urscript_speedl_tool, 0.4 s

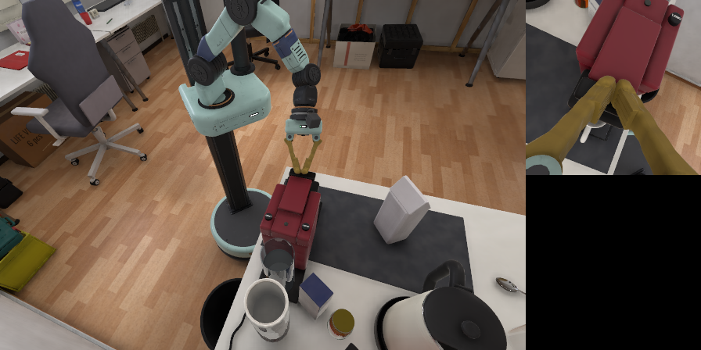R 54 489 419, -10 73 -68, -99 0 14, 0. Camera 726, -7 77 64, 100 9 0

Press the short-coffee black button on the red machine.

speedl(in_tool([0.062, -0.007, 0.010, 0.00, 0.00, 0.00]), a=5)
rq_move(255)
